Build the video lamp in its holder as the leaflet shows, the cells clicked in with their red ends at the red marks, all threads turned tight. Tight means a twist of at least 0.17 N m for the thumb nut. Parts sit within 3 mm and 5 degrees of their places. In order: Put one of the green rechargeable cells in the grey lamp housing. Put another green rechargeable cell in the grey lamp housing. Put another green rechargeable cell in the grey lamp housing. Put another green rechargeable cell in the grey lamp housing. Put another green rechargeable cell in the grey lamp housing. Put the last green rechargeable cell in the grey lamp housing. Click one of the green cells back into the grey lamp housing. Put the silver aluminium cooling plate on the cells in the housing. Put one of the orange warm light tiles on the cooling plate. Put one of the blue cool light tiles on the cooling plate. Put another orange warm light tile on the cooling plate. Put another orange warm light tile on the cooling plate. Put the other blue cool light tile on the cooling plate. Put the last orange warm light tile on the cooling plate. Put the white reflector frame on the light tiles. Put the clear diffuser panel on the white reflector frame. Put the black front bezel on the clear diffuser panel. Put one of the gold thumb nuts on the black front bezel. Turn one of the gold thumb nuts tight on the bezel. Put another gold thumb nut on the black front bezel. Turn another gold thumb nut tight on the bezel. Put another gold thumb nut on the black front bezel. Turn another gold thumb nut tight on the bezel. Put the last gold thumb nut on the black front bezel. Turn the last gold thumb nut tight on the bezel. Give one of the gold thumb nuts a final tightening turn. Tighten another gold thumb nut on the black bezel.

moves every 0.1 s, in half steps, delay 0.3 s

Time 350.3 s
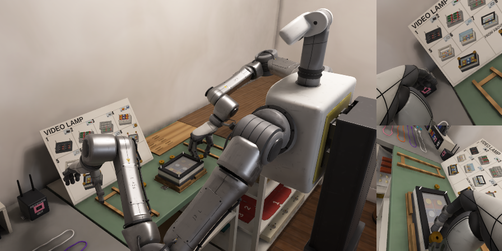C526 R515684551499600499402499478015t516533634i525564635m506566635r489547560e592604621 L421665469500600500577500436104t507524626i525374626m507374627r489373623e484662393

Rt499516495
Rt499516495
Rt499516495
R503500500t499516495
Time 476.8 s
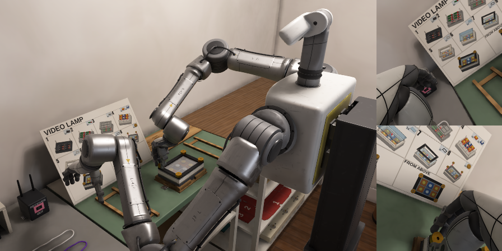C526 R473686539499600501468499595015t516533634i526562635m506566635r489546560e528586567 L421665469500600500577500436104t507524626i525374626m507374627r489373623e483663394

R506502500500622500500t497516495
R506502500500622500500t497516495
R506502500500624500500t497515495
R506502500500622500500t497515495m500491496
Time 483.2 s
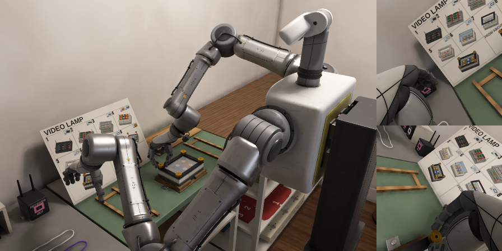C526 R474686539499600500403499525017t516533634i525567636m507566635r489544570e537573579 L422665470500600500577500436104t507524626i525374626m507374627r489373623e484663393

R501498496503622500500t501513497r500500497
R500498497502624501500t501512497r500500497
R500498497500624500500t501512497r500501497
R500500497500622500500t501512497r500501497
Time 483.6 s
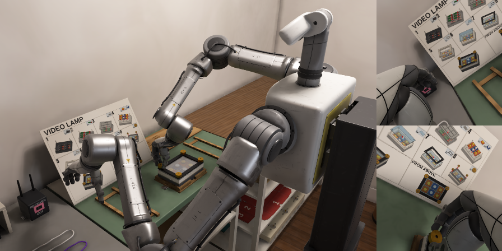C526 R474686539499600501458499591016t516533634i526566635m507565635r489544566e528582567 L421665469500600500577500436104t507524626i525374626m507374627r489373623e484663394

R498500499500622500500t501513497r500501497
R498498499500622500500t501512497r500501498
R499498502500624500500t501512497i499492498
R499500502500622500500t500511497r500501499
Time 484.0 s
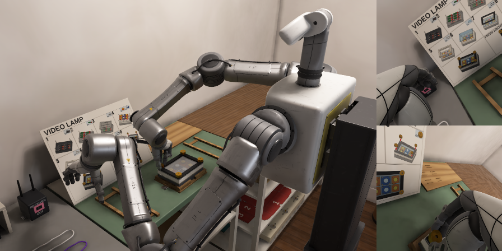C526 R474686539501600501545498589016t516533634i526567636m507565635r489545562e524596557 L421665469500600500577500436104t507524626i525374626m507374627r489373623e484663394

R500500503502622501500t500511497
R502500504502622501500t500511497
R502500504499622502500t500510497e515534531
R503500505499624502500t500510497
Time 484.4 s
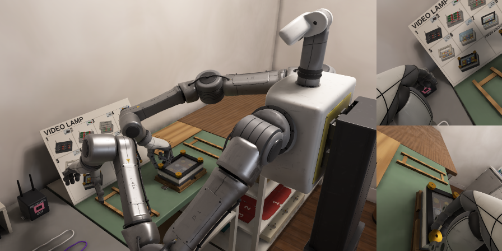C526 R473686538502600501598498521016t516534634i526567636m507566635r489546560e523611552 L421665469500600500577500436104t507524626i525374626m507374627r489373623e484663394

R503500505499624502500t500510497
R503500505499624502500t500511496e566514623
R505500507499624502500t500511497
R506500505499624502500t500511497e591520621
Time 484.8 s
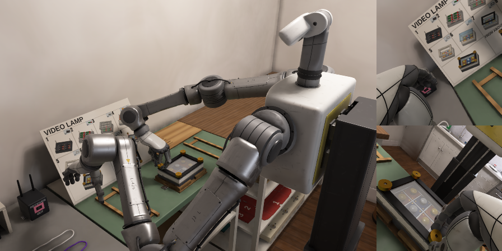C526 R473686539502600500578498437016t516534634i526567636m507566635r489546560e530616566 L421665469500600501577500436104t507524626i525374626m507374627r489373623e483663394

R505500504497624503500t500511497
R505498504497610503500t500512497
R506498502497586503500t500512497
R504498501497556503500t500512497
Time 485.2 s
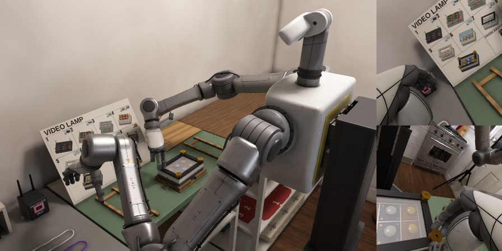C526 R473686539501600500499500400016t516533634i526566636m507565635r489546560e547618592 L421665469500600501577500436104t507524626i525374626m507374627r489373623e484663393

R504498501497526503500t501512497
Rt501512496m500496499
Rt500510497i499493498m500497499
Rt500511497
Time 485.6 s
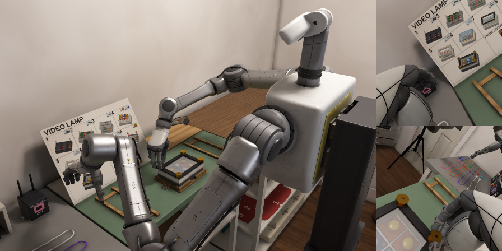C526 R473686539499600499457499410016t516533634i526566636m507565635r489546560e556615601 L421665469500600501577500436104t507524626i525374626m507374627r489373623e484663393

R503498500500488500500t500506499i499496499m500498500
R503494500500464500500t500500501i499500500m500499500
R503490500500432500500t500499500m500501500
R500484500501402498500i500501500
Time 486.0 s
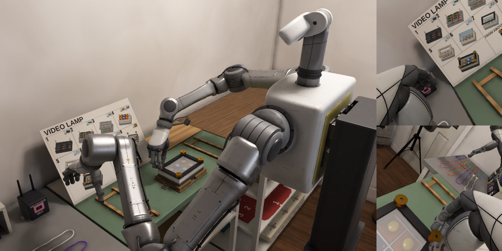C526 R473686540499600498460498409016t516533634i526567636m507566635r489546560e555615600 L421665469500600500577500436104t507524626i525374626m507374627r489373623e484663393

R500482500501386498500t500499499m500501499
R500486497500380500500i500500499m500501499
R503492497502378501500t499496500i500504499m500505500r500500501
R503496497503376500500i500505499r500498505
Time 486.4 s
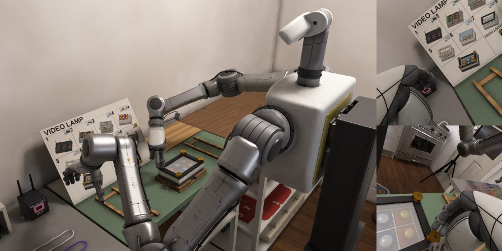C526 R473684540500600498523498403019t516532634i526569636m507567635r489546560e543617587 L421665470500600500577500436104t507524626i525374626m507374627r489373623e484663393

R503496497504378498500r500499506
R504494495506378500500i500501500m500502500r500499506
R507494498504378501500r500499506
R507496501504378501500
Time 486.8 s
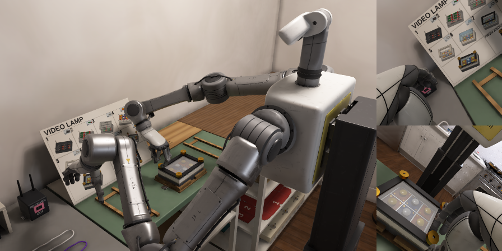C526 R473684539501600497590498457027t515529634i526573635m507572635r489545565e527613561 L421665469500600500577500436104t507524626i525374626m507374627r489373623e484663393

R506498502504378501500r500499503
R505498504503378500500
R504498501503378500500
R506498500502378501500e507440526
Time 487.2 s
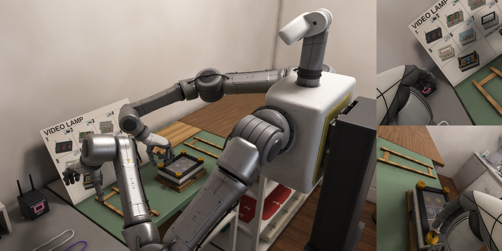C526 R473683538501600500590499544028t515528634i526573635m507573635r489544570e523603554 L421665470500600500577500436104t507524626i525374626m507374627r489373623e484663394

R504496501500378500500
R504496501500380500500
R506496502500380500500
R504496501500380500500
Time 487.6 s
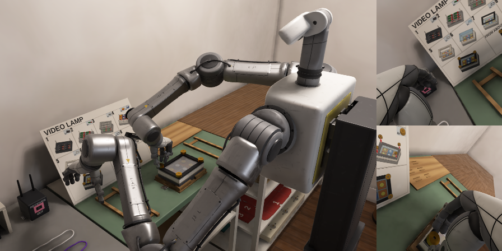C526 R473683539501600501521498598028t515528634i526573635m507573635r489543571e524589559 L421665469500600501577500436104t507524626i525374626m507374627r489373623e484662394

R504498501500380500500
R504498501499380502500
R503500503497380500500
R505504504497380500500
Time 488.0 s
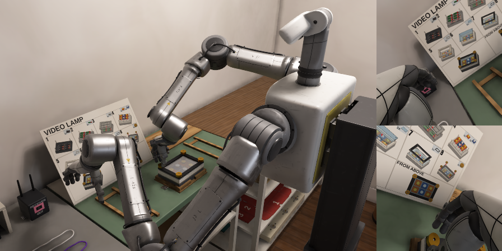C526 R474683539500600502437498577028t515528634i526573635m507573635r489543571e530576569 L421665469500600501577500436104t507524626i525374626m507374627r489373623e484662394

R502508504499394502500
R502508504499418502500
R500504503497448500500
R499500502497478500500
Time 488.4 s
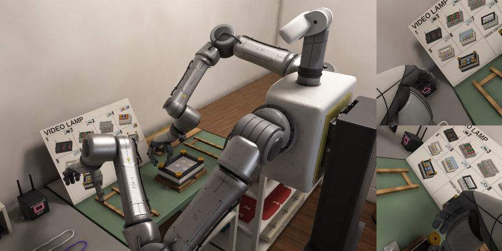C526 R474685539499600501400499502028t515528634i526573635m507573635r489543571e539570581 L422665470500600500577500436104t507524626i525374626m507374627r489373623e484662393

hold
hold
hold
hold
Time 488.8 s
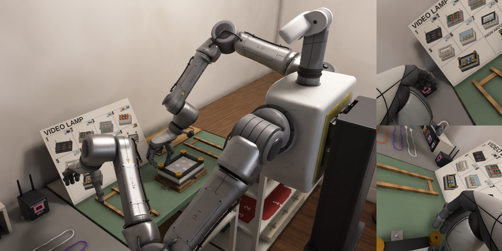C526 R474685539498600500402499478028t515528634i526573635m507573635r489543571e539567581 L421665469500600501577500436104t507524626i525374626m507374627r489373623e484662393

R503498500
R501498498
hold
hold
hold
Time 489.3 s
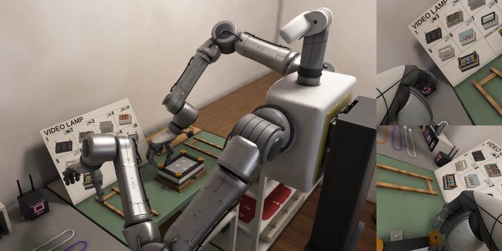C526 R474685539498600500402498479028t515528634i526573635m507573635r489543571e539567581 L421665470500600500577500436104t507524626i525374626m507374627r489373623e484662393

R504502501t500503500i500497500m500497500
Rt501504500i500496500m500496500
R504502501i500496500m500496500
R506502500500504500500t500499500i500496500m500496500
R506502500500524500500t500503500i499500500m499500500e502522510
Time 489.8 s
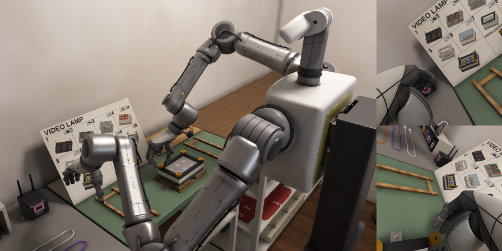C526 R473686539498600500402498479025t515530634i526571635m507571635r489543571e539568581 L421665469500600500577500436104t507524626i525374626m507374627r489373623e484662393

R504500501500552500500t501509498i499497499m499497499r500501497e499532510
R504500498500584500500t501514497i499495499m500495498r500500497
R501498498502608501500t501511497i499494498m500495498r500500497e468544470
R503498497502620501500t501512497i499493498m500496499r500500497
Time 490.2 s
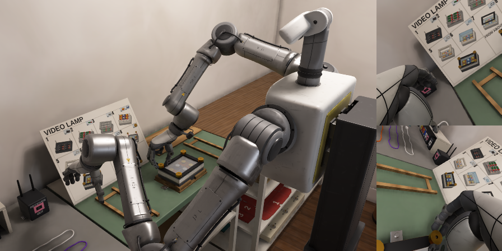C526 R474687539499600500400499491020t515531634i525568635m507568635r489543571e540572583 L421665469500600501577500436104t507524626i525374626m507374627r489373623e484663393

R503500497502622501500t501512497r500500497
R501500496503622500500t501512497r500500497
R500498497501620498500t501512497r500501497
R500498497500620500500t501512497r500501497
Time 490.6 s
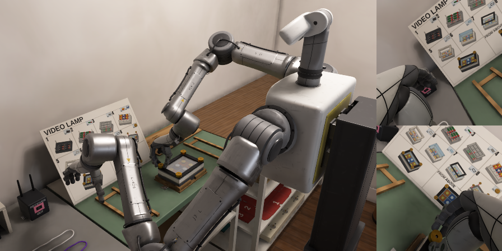C526 R474686539499600500424499564016t516534634i526567635m507565634r489544566e532581575 L421665469500600500577500436104t507524626i525374626m507374627r489373623e484663393

R501500498500622500500t501512496r500501497
R500500500501622498500t500512496r500501498
R500500500501622498500t500511496r500501498
R500500500502622501500t500511497r500501499
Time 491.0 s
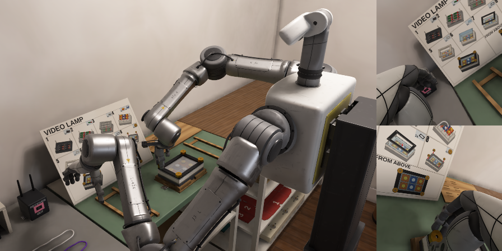C526 R474686539500600501502499600016t516534634i526567635m506565634r489545563e525594562 L421665469500600500577500436104t507524626i525374626m507374627r489373623e484663394

R500500500500622503500t500511497r500501499
R500500503499622502500t500511497m500496498
R502500504500622500500t500510497i499492498
R503500503500622500500t500510497e509534508
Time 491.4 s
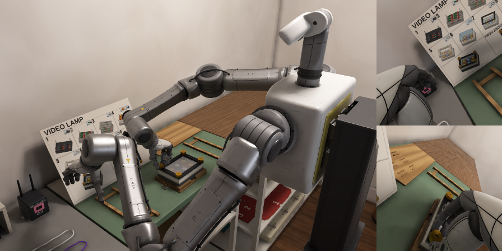C526 R473687539502600501579498561016t516534634i526568635m506566635r489546560e524608554 L421665469500600500577500436104t507524626i525374626m507374627r489373623e484663394

R503500503500622503500t500510498
R502500504500622503500t500511497e536512588
R503500505497622503500t500510497
R505500504499624502500t500510497
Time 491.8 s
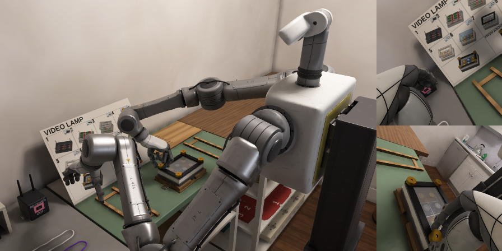C526 R473687539503600500597498476016t516534634i526568635m507565634r489546560e526615558 L421665469500600501577500436104t507524626i525374626m507374627r489373623e483663394

R505500504499624502500t500510497
R505500504497624503500t500511497
R505500504497618503500t500511497m500497499e594510600
R506498502497598503500t500511497
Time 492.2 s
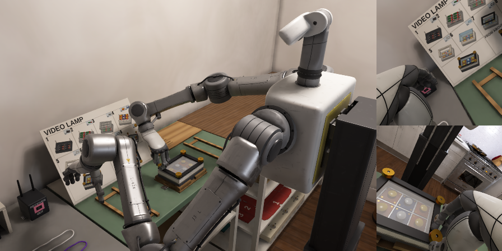C526 R473687539502600500542499409016t516534634i526567635m507565634r489546560e540617583 L421665469500600501577500436104t507524626i525374626m507374627r489373623e484663393

R504498501497572503500t500510497
R503500500497538503500t500510497
R503498500497514503500t500511497
Rt500509498i498494498
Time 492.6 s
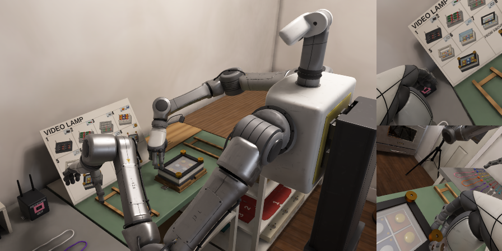C526 R473687540501600499467499406016t516534634i526567635m507566634r489546560e554616599 L422665470500600501577500436104t507524626i525374626m507374627r489373623e484663393

Rt500507498m500498500
R503498500502496501500t500505499i499496499m500499500
R503496500502474501500t500502500i500498500
R503492500500448500500t500500499i501500500m500500499
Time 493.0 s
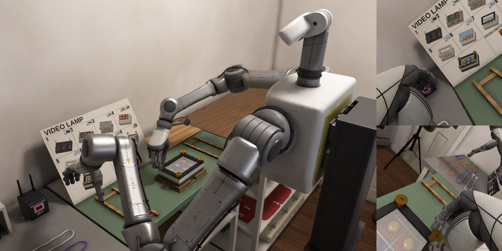C526 R473687540500600498456498410016t516534634i526567635m507565634r489546560e556615601 L421665469500600501577500436104t507524626i525374626m507374627r489373623e483663393

R502486501500416500500t500500499m500501500
R500482500502392501500t500499500i500501500
R501484498500382500500m500501499
R503492497501378498500t499497500i499503499m500503499
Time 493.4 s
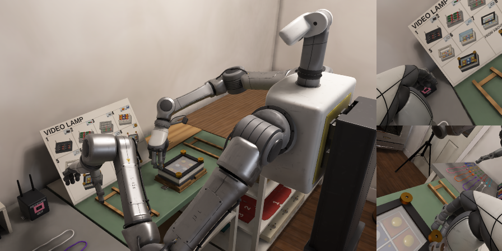C526 R473686540500600498482498402018t516533634i527568636m506567635r489546560e550618595 L421665470500600500577500436104t507524626i525374626m507374627r489373623e483663393

R503494497503378500500i500504500m500504500r500499504
R503496497503378500500t500497500i500503500m500504501r500497507
R505496497504378498500r500497507
R505496497506378500500i499500500r500499506
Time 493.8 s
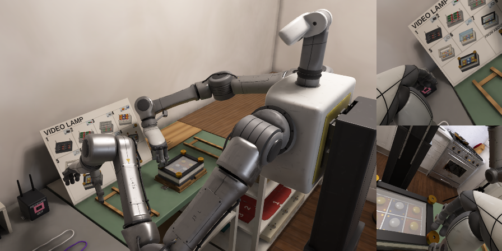C526 R473684539500600497563497423022t515531634i526570635m506569634r489546560e532615571 L421665469500600500577500436104t507524626i525374626m507374627r489373623e483663393

R506496500504378501500r500500504
R504496501504378501500r500500503
R506496502504378501500
R506498502503378500500
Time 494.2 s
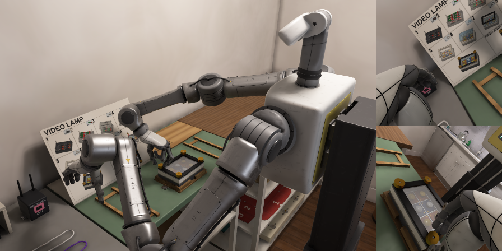C526 R473684539502600498600498501027t515529634i526573635m506572635r489543569e524608554 L421665469500600500577500436104t507524626i525374626m507374627r489373623e483663394

R504498501502378501500e503434518
R504496501500378500500e510442532
R506496500500378500500
R506498500500380500500
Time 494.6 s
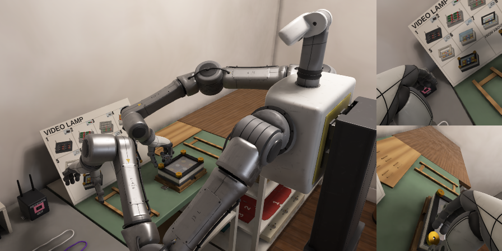C526 R473684539502600501562498579027t515529634i525573635m506572635r489543571e523594556 L421665469500600500577500436104t507524626i525374626m507374627r489373623e483663394

R504496501500382500500
R506496502500380500500
R506496502500380500500
R504500501499382502500
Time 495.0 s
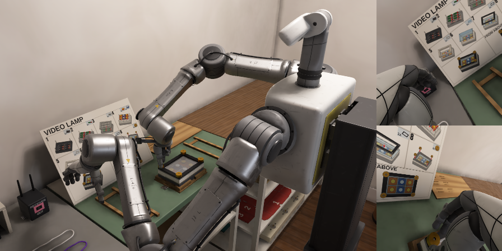C526 R474684539500600502476498597027t515529634i525573635m506572635r489543571e527580565 L421665470500600501577500436104t507524626i525374626m507374627r489373623e483663394

R503504503497380500500
R503508505497384500500
R502508504497406500500
R500506503499432502500e502476494
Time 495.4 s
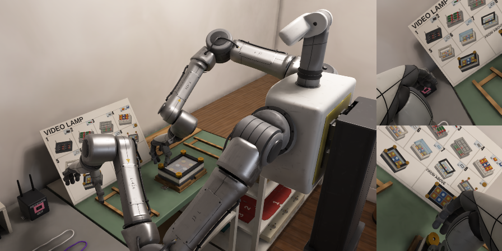C526 R474684539499600502409498542027t515529634i525573635m506572635r489543571e536572578 L421665469500600501577500436104t507524626i525374626m507374627r489373623e483663394

R500502503499464502500
hold
R503498500497500500500
R503498503
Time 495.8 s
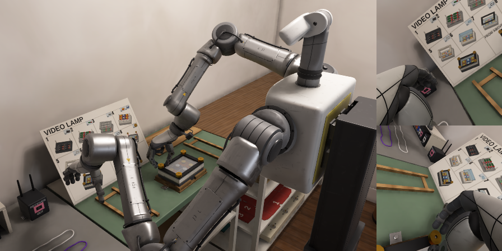C526 R474686539498600501402498480027t515529634i525573635m506572635r489543571e539567580 L421665470500600500577500436104t507524626i525374626m507374627r489373623e484663393

hold
hold
hold
R503500497t500503501i500496500m500498501
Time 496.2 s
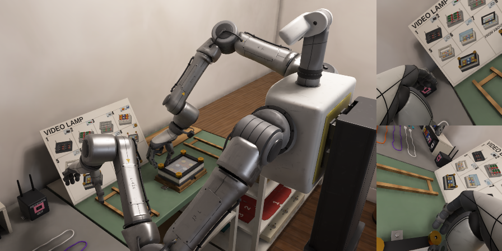C526 R474686540498600500402498479027t515529634i525573635m506572635r489543571e539567581 L421665470500600500577500436104t507524626i525374626m507374627r489373623e484663394

R504502498t501504501i500495500m500496501
R503504500t501505500i500495500m500495500
R503504500500504500500t500502500i500499500m500499500
R503500500500524500500t501507498i500497499m500498499
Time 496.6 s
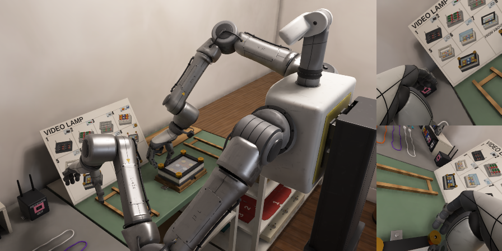C526 R474686539498600500402498479024t515530635i525570636m506571635r489543571e539568581 L421665469500600501577500436104t507524626i525374626m507374627r489373623e484663393

R503500500500552500500t501512496i499495498m500496498r500500497
R504500498500584500500t501512496e485544496
R503498497500608500500t501512497i499495499r500500497
R501498496502620501500t501513496i499493498m500496498r500500497
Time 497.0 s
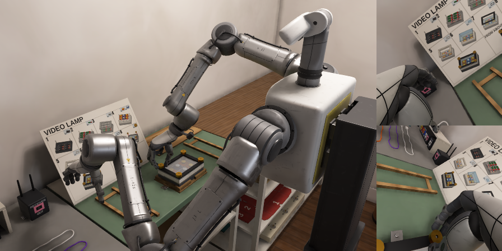C526 R474687540498600500400498491018t516533635i526567635m506567635r489543571e540572583 L421665470500600500577500436104t507524626i525374626m507374627r489373623e484663394

R501498496503622500500t501515496i499492498m500495498r500500497
R500498497503622500500t501517495r500500497
R500498497503624500500t501516495i499492497m500495498r500501497
R501498498502624501500t501517495r500501497
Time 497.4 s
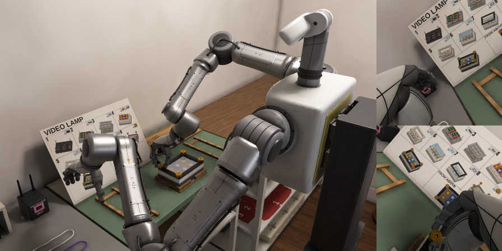C526 R474687539499600500423499564016t516534634i526567635m507566634r489543566e532581574 L421665469500600500577500436104t507524626i525374626m507374627r489373623e483663393

R500498500500624500500t501516495r500501497
R500498500500622500500t501516495r500501498
R500498500500622500500t501516495
R499498502502622501500t501516495r500502499
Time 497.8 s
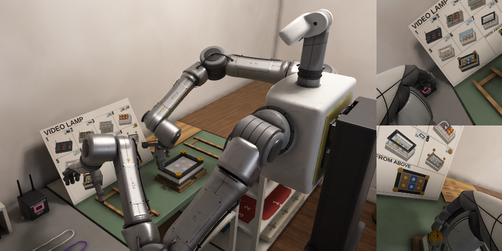C526 R474687539500600501502499600016t516534634i526567635m507566634r489544563e525594562 L421665469500600500577500436104t507524626i525374626m507374627r489373623e483663394

R500498503500624500500t501515496
R500498503500624500500t501515496m500494498
R502498504500622500500t501515496i498491498
R505498504500622500500t501514495i498490497e506532508
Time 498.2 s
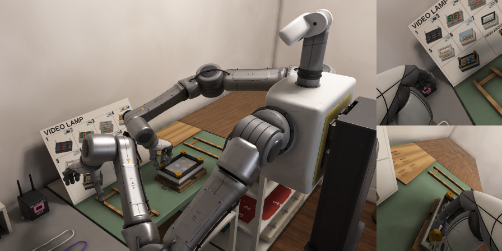C526 R473687538501600501579498561016t516535634i526568635m507567634r489546561e524608554 L421665469500600500577500436104t507524626i525374626m507374627r489373623e483663394

R503498505500622500500t501514495
R503498505502624501500t501515495e534510586
R506498505500624503500t501515495
R506498505499624502500t501515495
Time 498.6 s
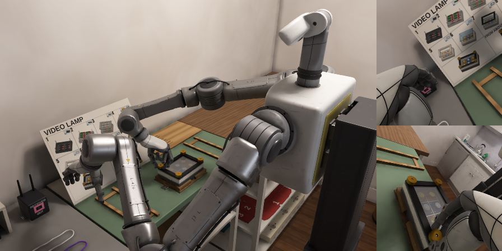C526 R473687539502600500597498477016t516535634i526568635m507566635r489547560e526615557 L421665469500600501577500436104t507524626i525374626m507374627r489373623e483663394

R506498505496624502500t501515495e588528626
R506498505497624503500t501515496
R506498502497620503500t501515496i498492498
R506496502496598502500t501515496
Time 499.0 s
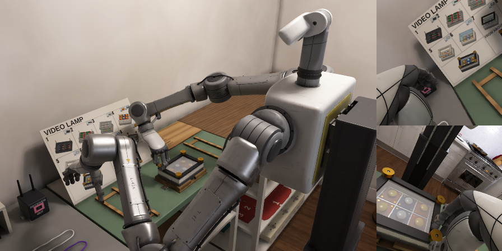C526 R473687539501600500543499410016t516535634i526567635m507566635r489547560e540617583 L421665470500600501577500436104t507524626i525374626m507374627r489373623e484663393

R504496501496572502500t501516495
R507498498497540500500t501516495i498490497m499497499
Rt501517495i498488497m500497499
Rt501517495
